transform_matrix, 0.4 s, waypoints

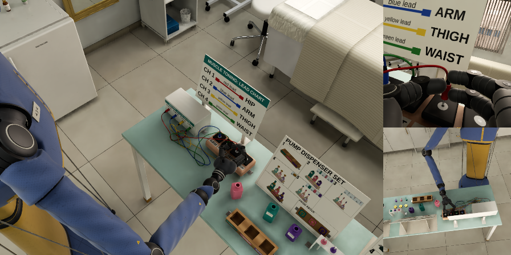R 929 -139 919, 82 57 -2, 57 -81 15, 1, tips 0 -13 158, 15 10 159, -15 12 160. Base. Camera 344 -920 2337, 24 55 -80, 92 -39 0
matrix: -0.070 0.567 0.821 0.929 0.135 -0.810 0.571 -0.139 0.988 0.151 -0.020 0.919; gripper: 0.001; thumb: 0.000 -0.013 0.158; index: 0.015 0.010 0.159; middle: -0.015 0.012 0.160
base: 0.000 0.000 0.000

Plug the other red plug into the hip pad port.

matrix: -0.054 0.573 0.817 0.927 0.130 -0.808 0.575 -0.138 0.990 0.137 -0.031 0.911; gripper: 0.000; thumb: 0.000 0.004 0.147; index: 0.015 -0.003 0.152; middle: -0.015 -0.003 0.151
